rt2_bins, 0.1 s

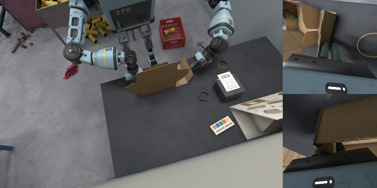R 509 -102 821, 41 -8 -91, -1 100 -10, 31. L 512 256 853, 2 -65 -76, -1 76 -65, 11. Base. Camera 985 -79 1692, -43 -1 -90, 25 96 -12

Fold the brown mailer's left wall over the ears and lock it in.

0 128 128 128 128 128 128 184 128 122 133 127 128 128 190 128 128 128
